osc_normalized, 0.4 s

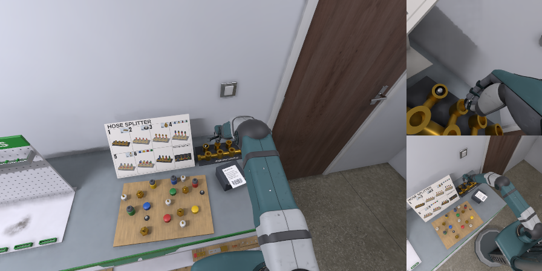R 782 75 89, 8 1 -100, 99 8 8, 4, tips 16 36 124, 24 55 126, 7 55 126. Base. Camera 21 172 928, 69 -1 -73, -2 -100 0

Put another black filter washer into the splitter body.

[-0.001, 0.000, -0.016, -0.004, 0.001, -0.004, 1.00, 0.000, 0.000, 0.000, 0.000, 0.000, 0.000, 0.000, 0.000, 0.000, 0.000, 0.000, 0.000]
